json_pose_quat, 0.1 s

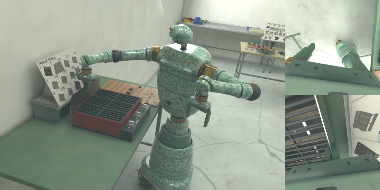R 622 -336 175, 0 1 -100, 50 -87 -1, 2. L 386 400 234, 1 0 -100, 1 -100 0, 110. Base. Camera 1484 1078 925, -64 -65 -42, -74 67 10
{"right": {"position": [0.622, -0.336, 0.175], "rotation": [0.005, -0.966, -0.258, -0.003], "gripper": 0.002}, "left": {"position": [0.386, 0.400, 0.234], "rotation": [0.002, -1.000, -0.004, -0.003], "gripper": 0.110}, "base": [0.000, 0.000, 0.000]}

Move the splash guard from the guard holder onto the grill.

{"right": {"position": [0.621, -0.336, 0.174], "rotation": [0.004, -0.966, -0.259, 0.000], "gripper": 0.000}}
